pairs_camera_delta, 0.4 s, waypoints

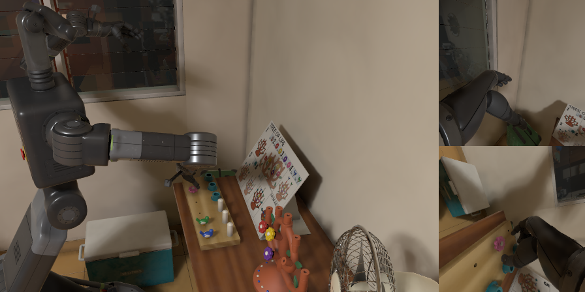R -108 147 1575, 38 63 68, -59 -40 70, 35, tips 15 12 125, 15 81 126, 6 44 74, -10 40 66, -21 39 60. L -333 -411 1532, 75 58 32, -28 72 -64, 96, tips 15 12 123, 21 -106 124, 4 -106 125, -13 -107 122, -28 -104 102. Base. Camera 971, 1 -87 -49

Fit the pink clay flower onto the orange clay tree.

R: position x=+0 y=+1 z=-2 grip=-1 thumb thumb_x=+0 thumb_y=+0 thumb_z=+0 index index_x=+1 index_y=+0 index_z=+0 middle middle_x=+0 middle_y=+0 middle_z=+0 ring ring_x=+0 ring_y=+0 ring_z=-1 little little_x=+0 little_y=+0 little_z=+0 | L: position x=+0 y=+0 z=+0 | base forward=+0 left=+0 turn_left=+0.0
